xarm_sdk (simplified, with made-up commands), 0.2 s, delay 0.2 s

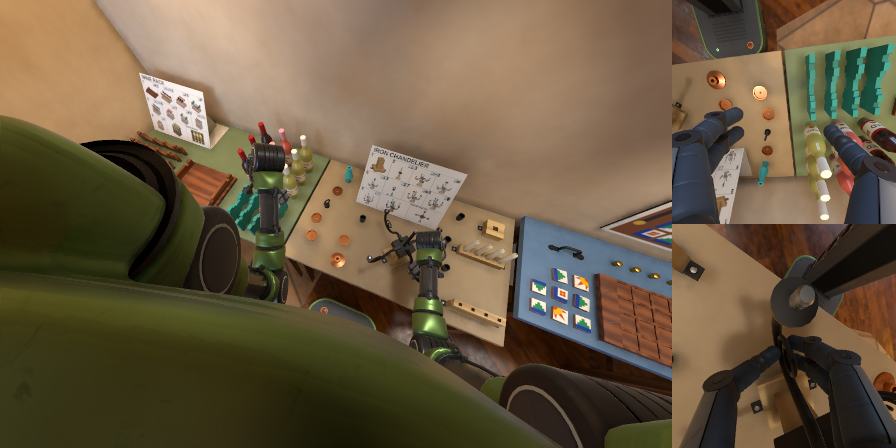R 399 -204 908, -37 6 -93, -56 78 27, 7, tips 0 -13 145, 12 11 146, -12 12 146. L 403 401 1143, -1 -4 -100, 21 98 -4, 88, tips 0 53 146, 12 -52 147, -12 -52 147. Base. Camera 89 24 1828, 39 16 -91, 38 -92 0
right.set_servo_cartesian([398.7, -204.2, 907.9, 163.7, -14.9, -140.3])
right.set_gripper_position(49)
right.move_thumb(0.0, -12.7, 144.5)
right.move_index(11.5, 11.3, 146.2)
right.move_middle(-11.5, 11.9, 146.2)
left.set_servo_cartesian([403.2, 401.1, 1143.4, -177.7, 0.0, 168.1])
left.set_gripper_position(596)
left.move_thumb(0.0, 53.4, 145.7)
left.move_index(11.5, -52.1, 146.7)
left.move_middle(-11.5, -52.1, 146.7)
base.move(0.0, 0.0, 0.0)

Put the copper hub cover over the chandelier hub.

right.set_servo_cartesian([398.8, -204.1, 907.9, 163.7, -14.9, -140.3])
right.set_gripper_position(149)
right.move_thumb(0.0, -20.8, 145.1)
right.move_index(11.5, 18.7, 146.2)
right.move_middle(-11.5, 19.3, 146.2)
left.set_servo_cartesian([403.2, 401.0, 1143.3, -177.8, -0.1, 168.1])
left.set_gripper_position(362)
left.move_thumb(0.0, 34.8, 145.6)
left.move_index(11.5, -33.4, 146.7)
left.move_middle(-11.5, -33.4, 146.7)
